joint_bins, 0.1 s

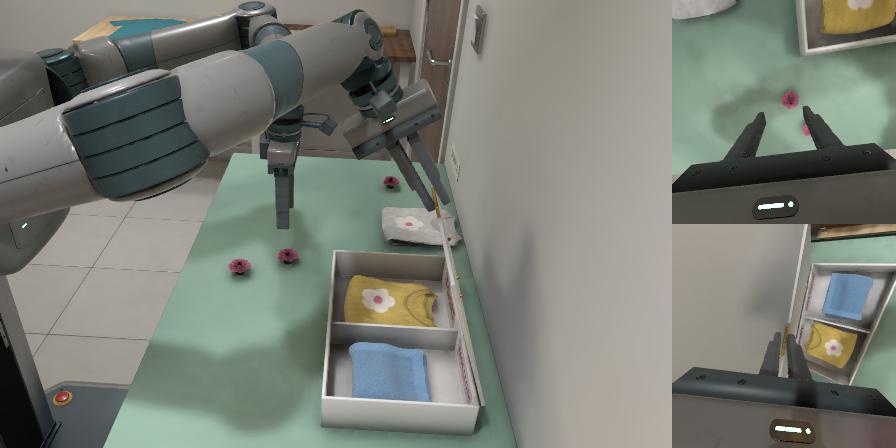R joints 116 19 -102 85 -96 76 -23, 769 -63 298, 54 0 -84, -84 -1 -54, 13. L joints 100 41 -97 120 96 -86 78, 516 177 112, 0 0 -100, 0 -100 0, 70. Torso joints 600. Base. Camera 639 -818 723, -2 84 -54, 100 4 4

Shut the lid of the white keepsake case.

128 130 128 136 126 128 134 24 128 128 128 128 128 128 128 139 128 128 128 128
